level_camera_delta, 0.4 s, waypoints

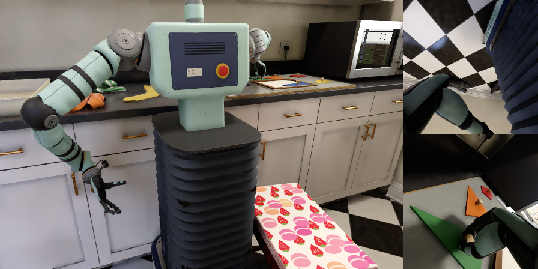R 371 258 1664, 4 100 1, 90 -4 43, 7, tips 13 27 104, 18 47 105, 3 47 105. L -281 527 749, 96 4 -26, 16 -88 45, 81, tips 13 10 103, 18 -89 104, 3 -89 105. Base. Camera 1201, 0 37 93, 100 0 0

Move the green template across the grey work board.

R500498499500500500505t500497500i500502500m500502500 L500500500 B500500500
